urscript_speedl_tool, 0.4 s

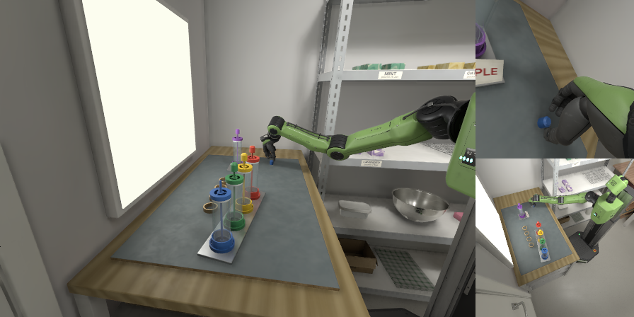R 181 363 1094, 28 96 10, -34 0 94, 31, tips 15 24 124, 24 70 125, 6 70 126, -10 40 67. Base. Camera 412, 0 32 95, 100 0 0

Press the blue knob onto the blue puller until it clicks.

speedl(in_tool([0.014, 0.003, 0.044, 0.00, 0.00, -0.01]), a=5)
rq_move(216)
set_thumb([0.000, 0.015, 0.000])
set_index([0.000, -0.017, 0.000])
set_middle([0.000, -0.019, 0.000])
set_ring([0.000, 0.000, 0.000])
set_base([0.000, 0.000, 0.000])
